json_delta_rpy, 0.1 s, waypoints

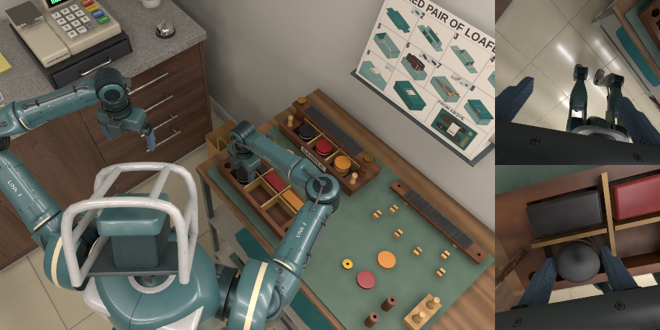R 509 -49 73, 1 0 -100, -57 -82 0, 58. L 356 216 344, 0 0 -100, 0 -100 0, 110. Base. Camera -206 -276 1254, 53 16 -83, 28 -96 0

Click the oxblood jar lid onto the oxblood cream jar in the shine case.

{"right": {"position": {"x": -0.7, "y": -1.3, "z": 24.0}, "rotation": {"roll": -0.3, "pitch": 0.3, "yaw": -0.6}}, "base": {"forward": -0.2, "left": 0.0, "turn_left": 0.0}}
